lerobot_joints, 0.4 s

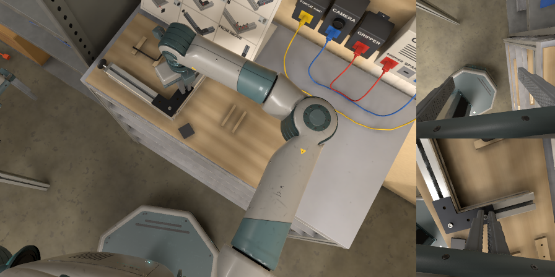R joints 89 23 -85 95 -91 95 -147, 615 -65 918, 0 0 -100, 64 -77 0, 9. L joints 90 64 -62 131 -71 111 -45, 421 332 1040, 0 0 -100, 91 -42 0, 128. Torso joints 639. Base. Camera 240 -182 1867, 24 2 -97, 15 -99 1
{"right_j1.pos": 89.2, "right_j2.pos": 22.8, "right_j3.pos": -84.9, "right_j4.pos": 95.3, "right_j5.pos": -90.7, "right_j6.pos": 94.8, "right_j7.pos": -147.0, "right_grip.pos": 7, "left_j1.pos": 90.1, "left_j2.pos": 64.0, "left_j3.pos": -61.8, "left_j4.pos": 130.7, "left_j5.pos": -70.7, "left_j6.pos": 111.1, "left_j7.pos": -44.9, "left_grip.pos": 100, "t1.pos": 639.1, "forward.pos": 0.0, "left.pos": 0.0, "turn_left.pos": 0.0}

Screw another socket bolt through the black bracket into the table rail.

{"right_j1.pos": 89.0, "right_j2.pos": 22.9, "right_j3.pos": -84.7, "right_j4.pos": 95.0, "right_j5.pos": -90.6, "right_j6.pos": 94.9, "right_j7.pos": -87.6, "right_grip.pos": 0, "left_j1.pos": 90.1, "left_j2.pos": 64.0, "left_j3.pos": -61.8, "left_j4.pos": 130.7, "left_j5.pos": -70.7, "left_j6.pos": 111.0, "left_j7.pos": -44.8, "left_grip.pos": 100, "t1.pos": 639.2, "forward.pos": -0.2, "left.pos": 0.2, "turn_left.pos": 0.0}
